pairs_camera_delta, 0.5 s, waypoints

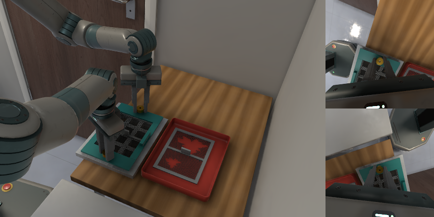R -169 132 916, -6 75 66, -65 -53 54, 25. L -79 -1 1075, -6 75 66, 99 -2 12, 25. Base. Camera 1515, 6 -75 -66

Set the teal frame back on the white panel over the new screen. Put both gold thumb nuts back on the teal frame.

R: position x=+0 y=+1 z=+1 rotation rx=-4.4 ry=+51.2 rz=+45.5 grip=-10 | L: position x=+0 y=-1 z=+1 rotation rx=-4.4 ry=+51.3 rz=+45.5 grip=-10 | base forward=+0 left=+0 turn_left=+0.0
